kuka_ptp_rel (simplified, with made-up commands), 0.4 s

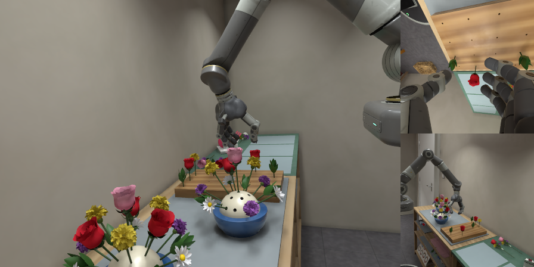R joints -9 36 -20 105 -33 59 -1, 539 -172 225, -20 -39 -90, 97 -23 -12, 60, tips 0 -42 176, 30 40 178, 0 40 178, -30 40 178. Torso joints 864. Base. Camera 321 837 426, 35 -92 -16, -94 -34 -9

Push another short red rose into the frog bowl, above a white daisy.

PTP_REL {A1 2.53, A2 5.09, A3 -7.20, A4 2.15, A5 -3.84, A6 -15.05, A7 9.40}
GRIP(59.9)
